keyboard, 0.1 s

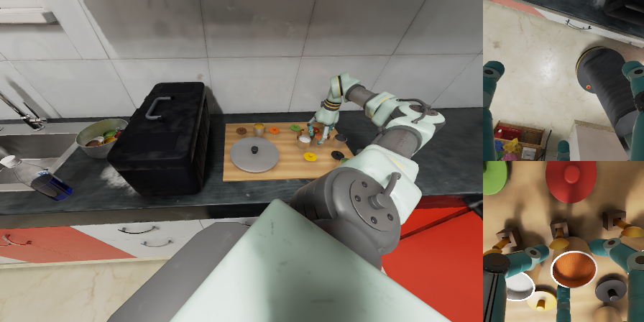R 366 493 603, 0 100 0, 79 0 -61, 59, tips 0 -28 146, 37 21 146, -37 21 146. L -499 111 110, 0 100 0, 67 0 74, 142, tips 0 82 147, 71 -41 147, -71 -41 147. Base. Head -48 48. Camera 547, 0 75 67, 100 0 0

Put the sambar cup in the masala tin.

R> x14 thumb 0 4 0 index -3 -2 0 middle 3 -2 0
